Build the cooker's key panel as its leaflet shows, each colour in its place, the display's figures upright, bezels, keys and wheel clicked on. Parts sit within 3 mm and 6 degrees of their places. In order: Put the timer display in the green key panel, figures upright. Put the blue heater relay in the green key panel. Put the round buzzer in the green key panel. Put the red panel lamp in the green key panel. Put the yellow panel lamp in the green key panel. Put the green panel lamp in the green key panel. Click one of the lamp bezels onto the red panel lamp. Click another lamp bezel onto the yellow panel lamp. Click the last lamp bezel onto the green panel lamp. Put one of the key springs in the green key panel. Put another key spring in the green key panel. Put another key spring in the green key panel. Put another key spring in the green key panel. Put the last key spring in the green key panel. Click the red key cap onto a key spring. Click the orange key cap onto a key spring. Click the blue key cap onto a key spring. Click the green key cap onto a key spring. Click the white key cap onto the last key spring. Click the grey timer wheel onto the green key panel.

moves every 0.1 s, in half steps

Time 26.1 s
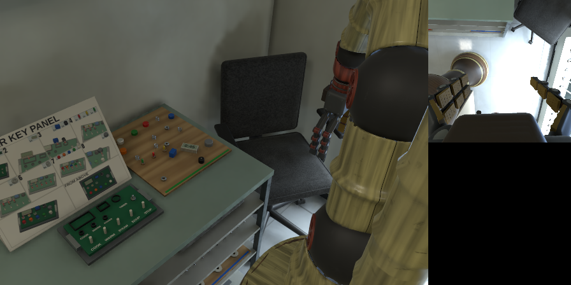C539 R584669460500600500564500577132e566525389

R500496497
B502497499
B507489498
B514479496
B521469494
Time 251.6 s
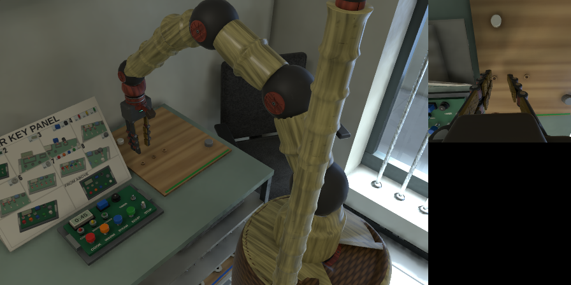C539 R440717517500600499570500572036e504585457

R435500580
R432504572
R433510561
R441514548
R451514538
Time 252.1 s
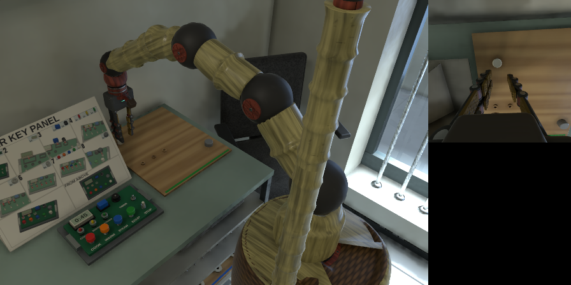C539 R423720534501600499570500572036e493603468

R462508526
R477502515
R489498508
hold
hold
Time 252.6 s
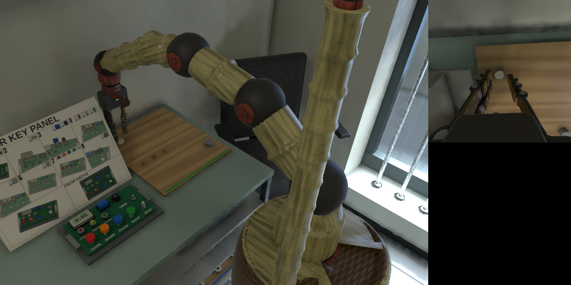C539 R418721537500600500570500572036e490610471

hold
R502502499
R502508499
R503518500
R504524499
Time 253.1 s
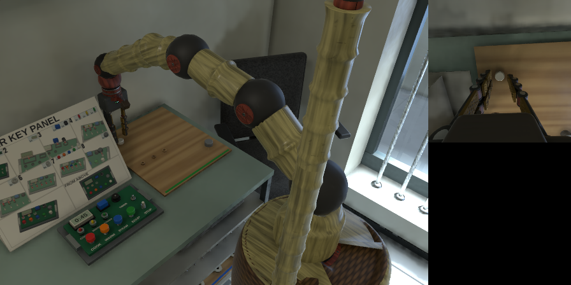C539 R418724537500600500570500572036e489612471

R504526499
R504520499
R503510500
R502504499
hold
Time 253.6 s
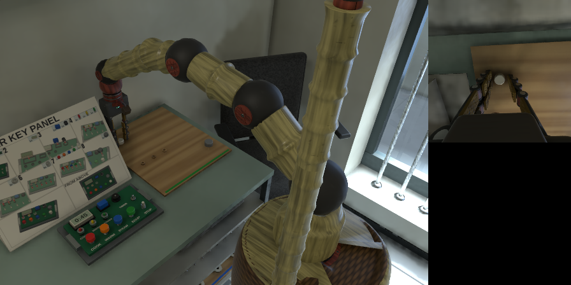C539 R418729537500600500570500572036e488614472

hold
R504496499500500500478
hold
hold
hold
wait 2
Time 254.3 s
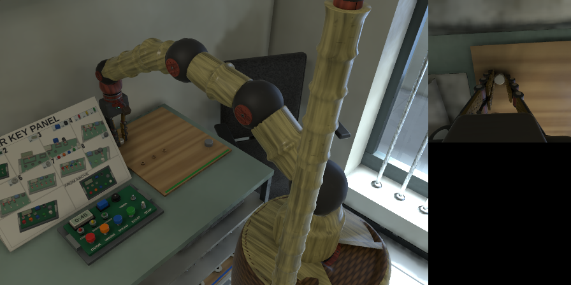C539 R418729537500600500570500572023e488614472

hold
hold
hold
hold
hold
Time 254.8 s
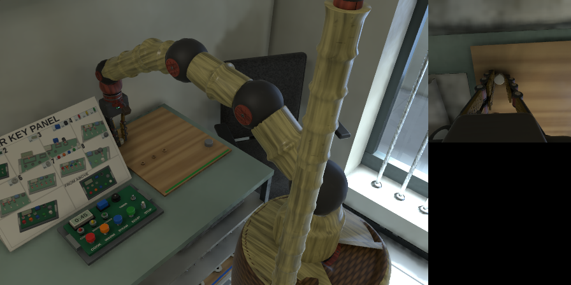C539 R418729537500600500570500572022e488614472

hold
R503494500
R503488500
R503478500
R506464495
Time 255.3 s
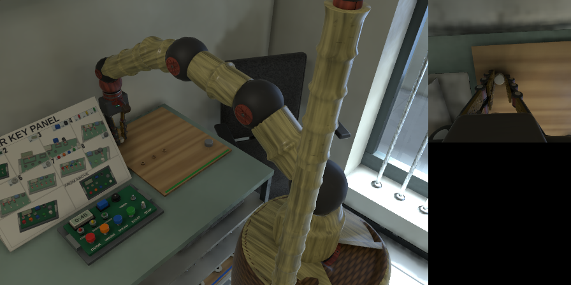C539 R418726537500600500570500572022e489613472

R513452490
R530452480
R547458466
R567470446
R578478431
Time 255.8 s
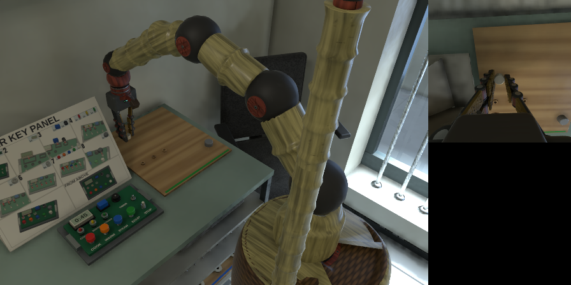C539 R429717528499600501570500572022e496598466

R581488421
R574494416
R566498412
R558498408
R550496404
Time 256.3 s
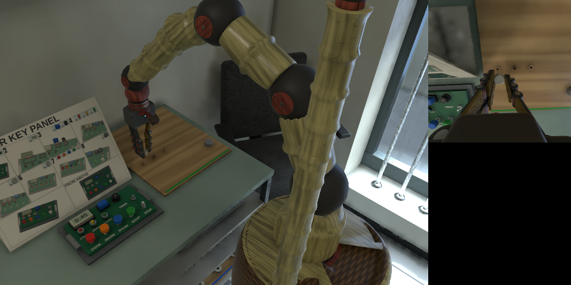C539 R446716504500600501570500572022e507580452

R542496400
R534496396
R526498395
R516498392
R508498391
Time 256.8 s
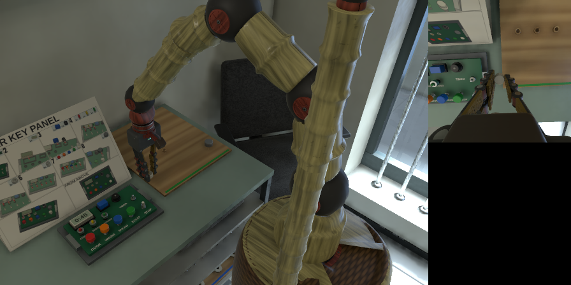C539 R453716476500600501570499571022e513571437

R501496399
R496496410
R494500426
R492504443
R494506462
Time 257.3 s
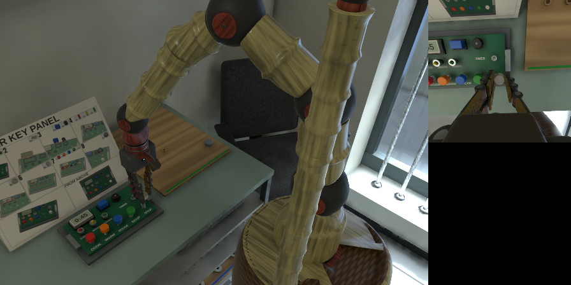C539 R451717457500600501570499572022e513568427

R497506480
R501502492
hold
R502496499
hold
hold
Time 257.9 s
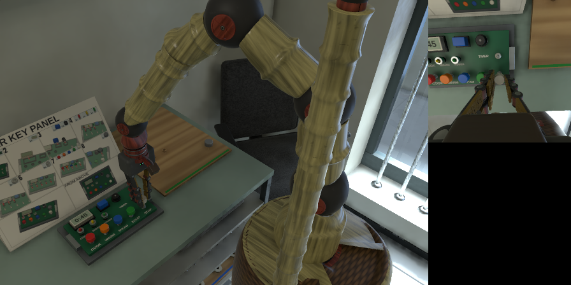C539 R451718454500600500570500572022e512568426

hold
R503500500
R504502502
R504504502
R503504500
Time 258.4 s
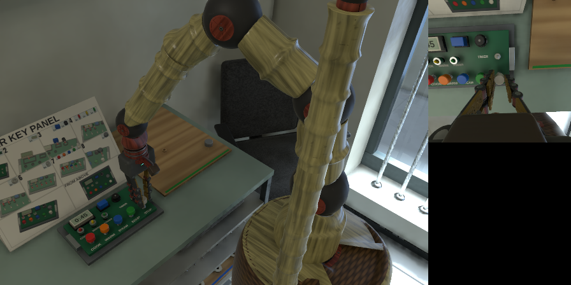C539 R451719454500600500570500572022e512569426

R502504499
R502502499
hold
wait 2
R503498500
R503502500
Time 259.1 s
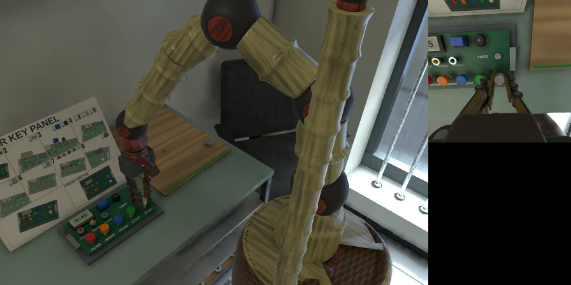C539 R451720454500600500570500572022e511569426

R503508500
R503512500
R503510500
R503512500
R503514500
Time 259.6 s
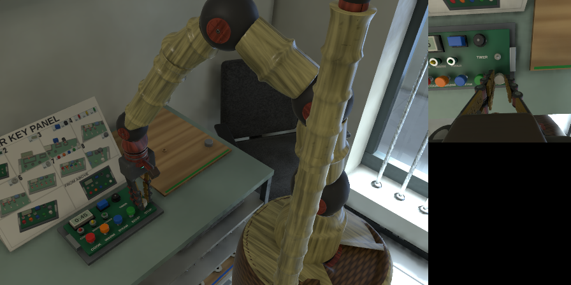C539 R451722454500600500570500571022e510570427

R503516500
hold
hold
R503506500
R503498500
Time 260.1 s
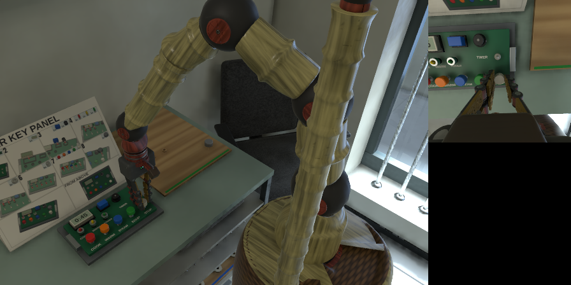C539 R451722454500600500570500571022e510571427

R503494500
R503492500
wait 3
R503494500
hold
hold
R503494500500500503510
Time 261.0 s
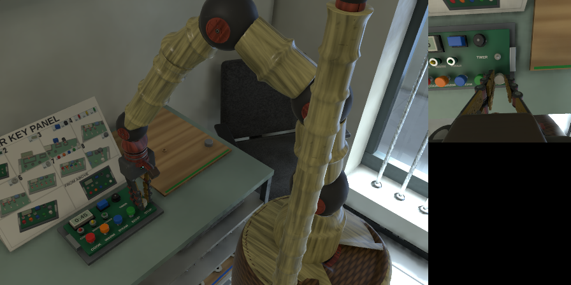C539 R451722454500600500570500571022e510570427

R503494500500500503509e488498504
R503494500500500500500e490500503
Re491502504
R503496500
hold
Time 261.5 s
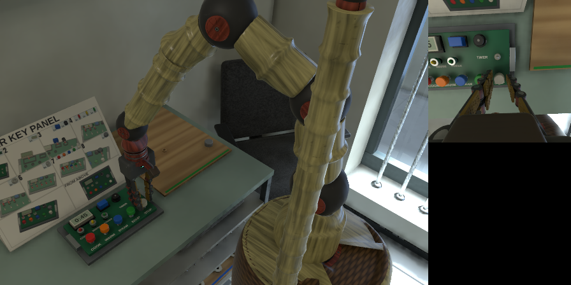C539 R451721454500600500570500571031e510569427

R502494499
R502484499
R506478505500500500513
R512476516
R521480531
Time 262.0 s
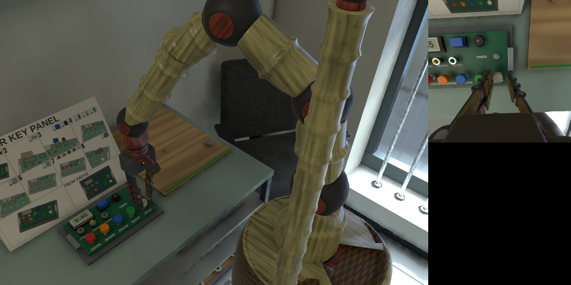C539 R451719455500600500570500572031e512568427

R532486549
R544494567
R553496583
R558498589500500500500
R558498592
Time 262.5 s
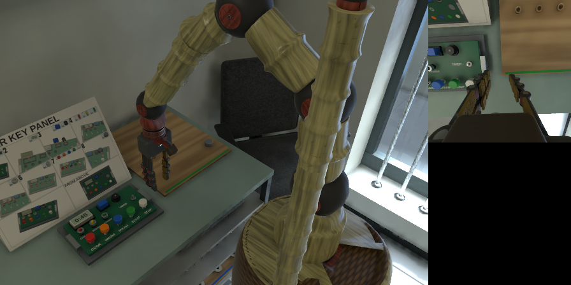C539 R463716474500600499570501571044e518567435

R556498590
R556496590
R558496592
R558496592
R558498592
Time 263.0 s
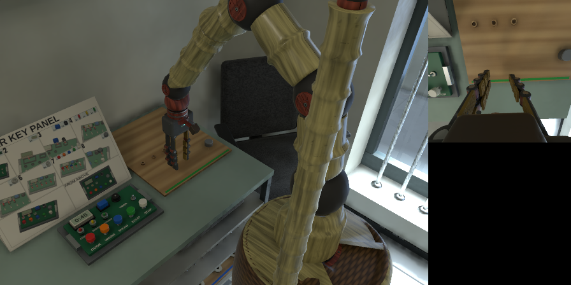C539 R478717498500600499570501571044e524569447

R556496593
R558498592
R558498592
R554502587
R548508579
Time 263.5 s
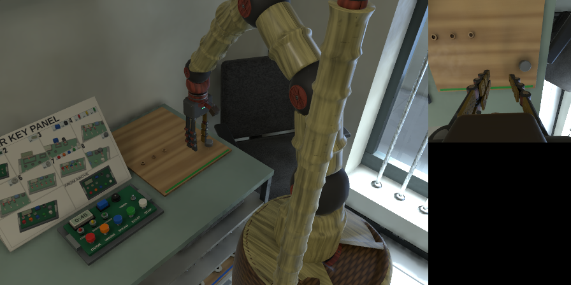C539 R492717522499600499570501571044e530573459

R540514565
R532516551
R523512537
R515504523
R507498510
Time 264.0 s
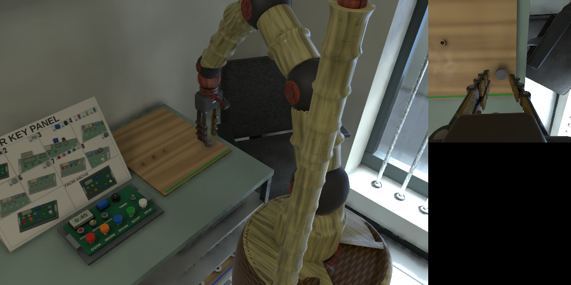C539 R500721536500600499570501571044e533578468

hold
hold
hold
hold
hold
R499498496
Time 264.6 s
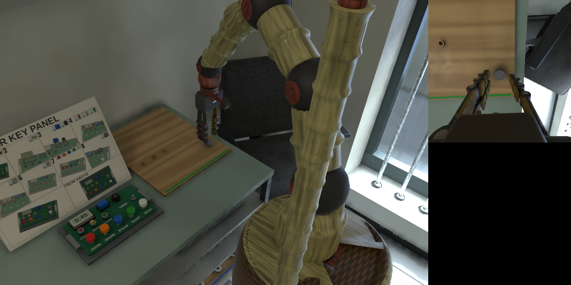C539 R500721536500600500570500572044e533578468

hold
hold
hold
R502502499
R503508500
R504516499
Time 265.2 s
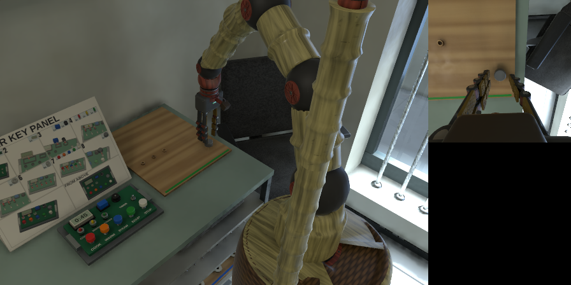C539 R501722536500600500570500572044e532579468

R502522499
R500522497
R500516497
R500508497
R500504497
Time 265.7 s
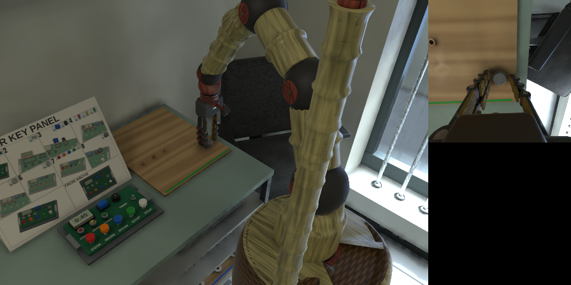C539 R501728536500600500570500572044e531582471

hold
hold
R500496500501500502477
hold
hold
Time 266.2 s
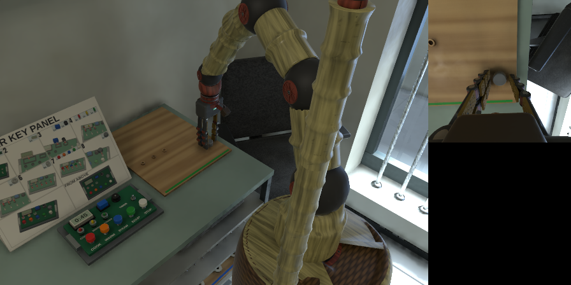C539 R501728536499600500570500571044e532582471

hold
hold
hold
hold
hold
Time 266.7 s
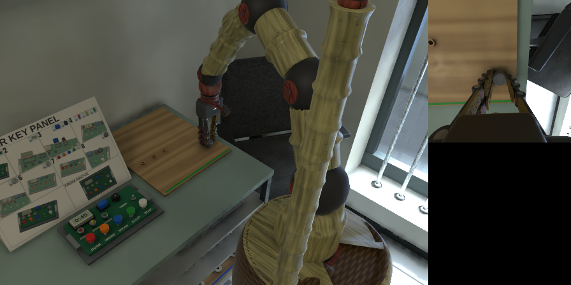C539 R501728536499600500570500571030e532582471

hold
hold
R500496497
R500488497
R500478497
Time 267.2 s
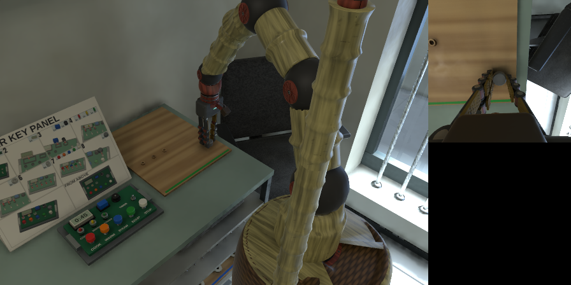C539 R501727536499600500570500571029e532581470

R498464494
R494454489
R483454475
R470460460
R455472441
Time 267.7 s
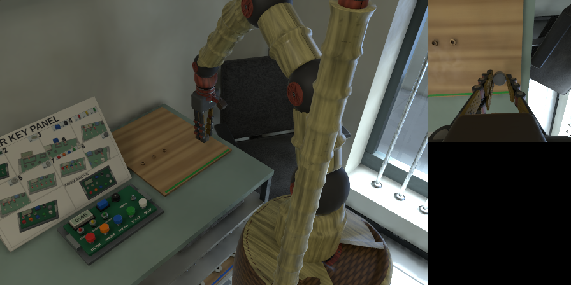C539 R497718532499600501570500571029e532575464

R445480428
R438490419
R436494416
R434496417
R434496417
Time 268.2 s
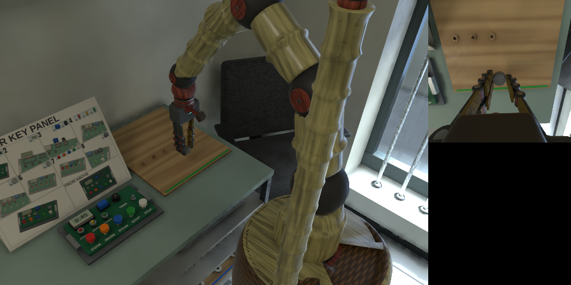C539 R479715509500600501570499571029e525571452

R436496416
R437498414
R436498416
R434498417
R435498419
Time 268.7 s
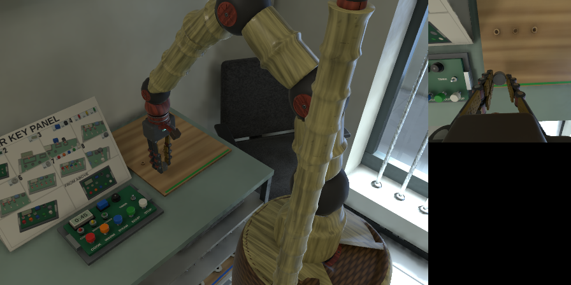C539 R461715487500600501570499571029e518569441

R435498419
R439496420
R443496425
R450498435
R460502448
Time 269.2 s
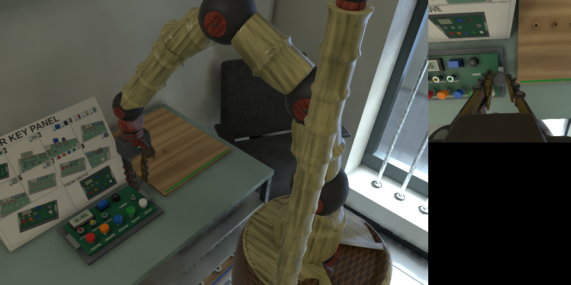C539 R445716467500600501570500572029e510570432

R471508462
R479512473
R489512486
R498508494
R502502499
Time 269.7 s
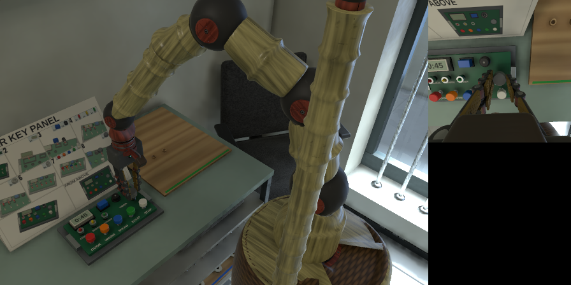C539 R441719462499600500570500571029e506572431

hold
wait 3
R504496502
hold
R504496502
hold
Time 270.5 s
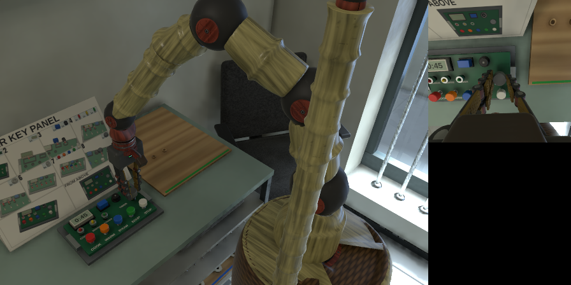C539 R441719462499600500570500571029e506572431

hold
R503498500
R503500500
R503504500
R503506500
R503504500
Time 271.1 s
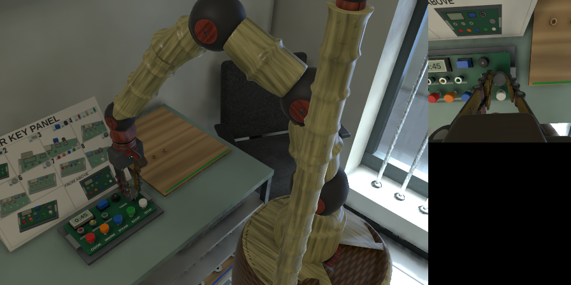C539 R441720462499600500570500571029e505573431

R502500499
R502498499
hold
hold
R503502500
R503508500
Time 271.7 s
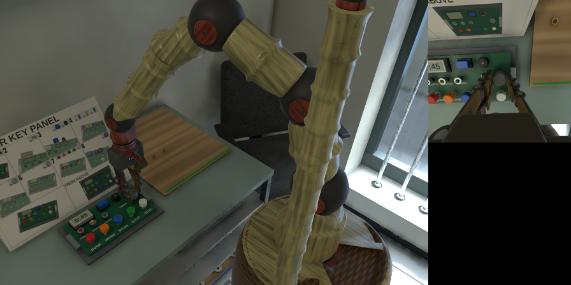C539 R441721462499600500570500572029e505573431

R503512500
R503514500
R503516500
R503522500
R503524500
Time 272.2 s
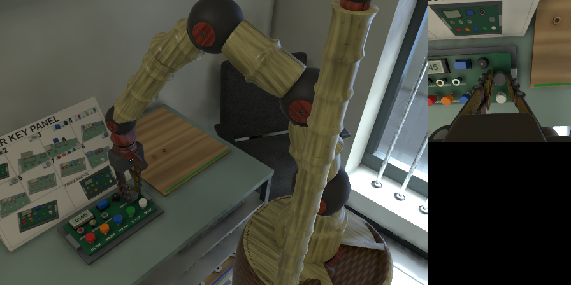C539 R441723462499600500570500572029e503575432

R503526500
hold
hold
R503510500
R503496500
